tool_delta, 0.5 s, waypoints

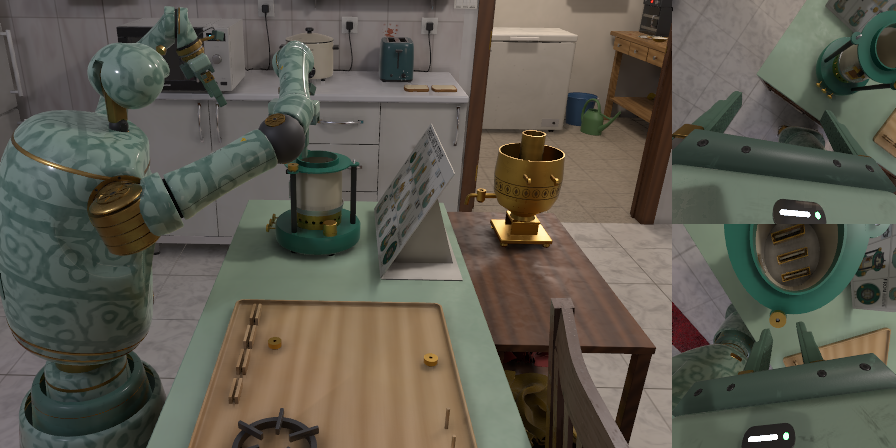R -93 437 1397, 0 100 0, 99 0 -16, 34. L -314 359 1630, 39 91 16, 38 0 -93, 110. Base. Camera 705, 0 41 91, 100 -1 0

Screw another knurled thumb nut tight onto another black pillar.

R363616554500500436500 L500501500 B500500500
